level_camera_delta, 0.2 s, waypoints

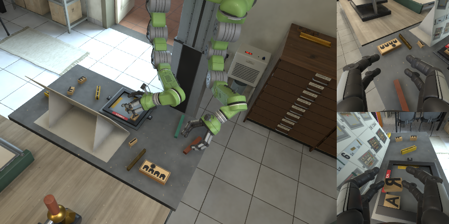R -70 909 849, -83 52 20, 28 8 96, 58, tips 18 -37 146, 18 37 146, -18 27 146, -18 -27 146. L 215 870 629, -70 60 -39, -48 0 87, 58, tips 18 37 147, 18 -37 147, -18 -37 146, -18 36 147. Base. Camera 1007, 10 74 67, 99 -14 0

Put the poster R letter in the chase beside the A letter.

R500500499t500500500i500500500m500480494r500520494 L500501499500500500501t500500500i500500500m500500500r500500500 B503540455
